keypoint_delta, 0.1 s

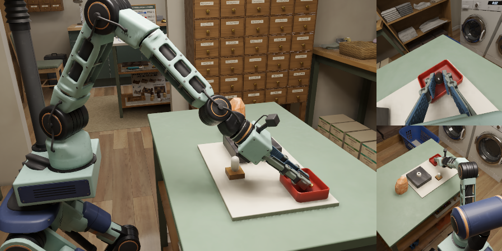R 273 451 729, 77 62 -13, -18 2 -98, 21. Base. Camera 499, -1 38 93, 100 3 0

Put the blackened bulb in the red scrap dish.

R500506499500498492503498507
